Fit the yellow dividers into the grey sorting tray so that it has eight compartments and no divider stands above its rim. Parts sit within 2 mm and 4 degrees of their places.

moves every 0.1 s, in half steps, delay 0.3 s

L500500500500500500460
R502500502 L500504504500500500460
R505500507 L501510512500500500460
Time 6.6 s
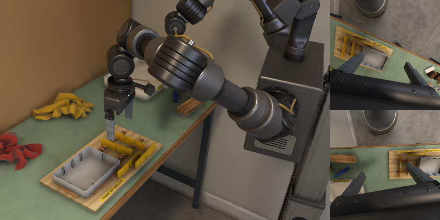C534 R515675567500600500464500407110e567574596 L474672484500600500464500407110e509592433

R512500517 L502526534500502500500
R520500533 L503548563500504500460
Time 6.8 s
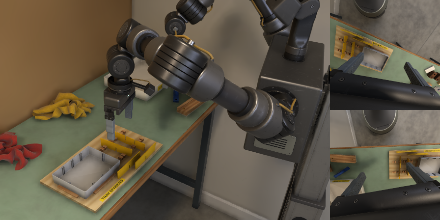C534 R515675567500600500464500407110e567574596 L474672484500600500464500407110e509592433

R527500545e517494542 L504566587500506500460
R530500552e518498556 L503576599500508500460
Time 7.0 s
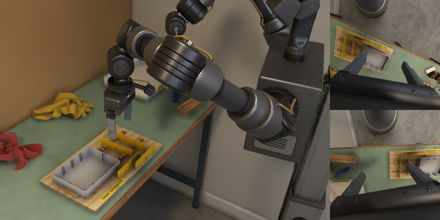C534 R516675568500600500464500407110e567574597 L474674485500600500464500407087e508593434

R532500554e522500557 L502580605500508500500
R534500554e521504563 L504584605500508500500e453558593
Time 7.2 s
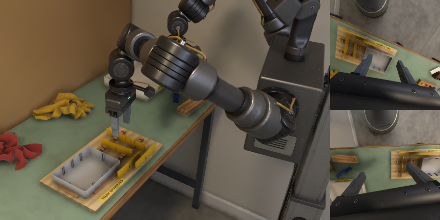C534 R518675571500600500464500407110e569573599 L475680492500600500463500407058e505595438

R531500550e521504559 L504582603502508500500e457566594
R529500544e520506555 L504582603502506500500e467562597
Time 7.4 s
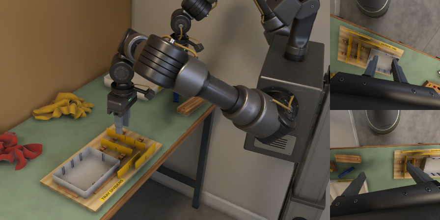C534 R521675577500600500464500407110e571572605 L475688503500600499460500408030e500598446

R522500533e515508544 L504584603502506500500e478558604
R516500522e507510531 L504582605502508502500e482570603
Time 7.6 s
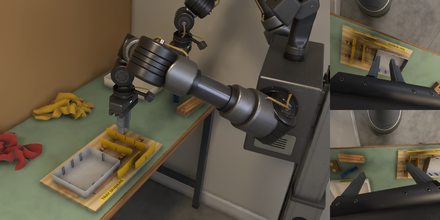C534 R525675583500600500464500407110e573573611 L476696514501600499457499410026e495603457

Re502506516 L502582605502508502500e489580599
R502498502 L502582603500508500500
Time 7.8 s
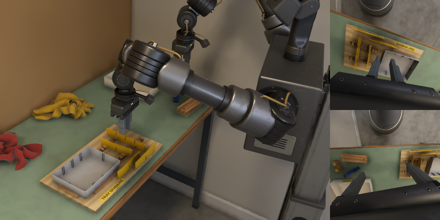C534 R527676587500600500464500407110e575573617 L476705525501600500455500410026e492610467

L501580597500508500500
L502572591502506502500e516574592
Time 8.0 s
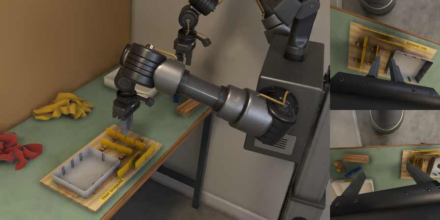C534 R528676588500600500464500407110e576574621 L476711533500600500454500411026e490617478

L502554569502504502500e515562566
L501532542
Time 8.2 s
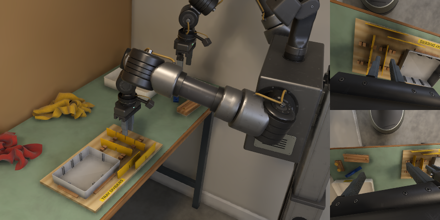C534 R529675589500600500464500407110e576575621 L477722546501600499450500413026e490625489

R500500498 L498514518
hold
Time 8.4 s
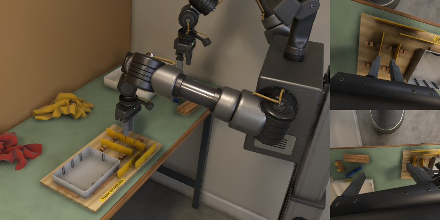C534 R529675589500600500464500407110e576574621 L477729555501600500449500414026e492632499

hold
L498498500500502500500
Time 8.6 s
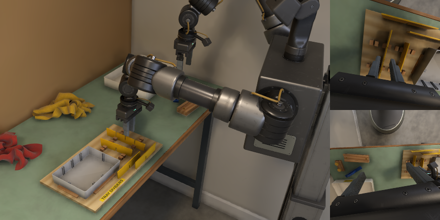C534 R529675589500600500464500407110e577575621 L477732559500600500448500414026e493637504

hold
hold
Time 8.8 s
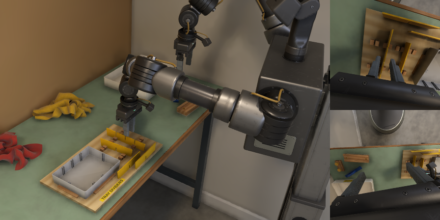C534 R529675589500600500464500407110e577575621 L477732559500600500448500414026e493638505

L500502500
L502512498
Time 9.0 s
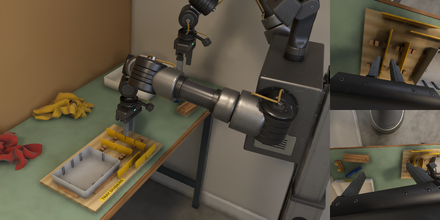C534 R529675589500600500464500407110e576575621 L477732559500600500448500415026e493638505

L502526498
L502536498
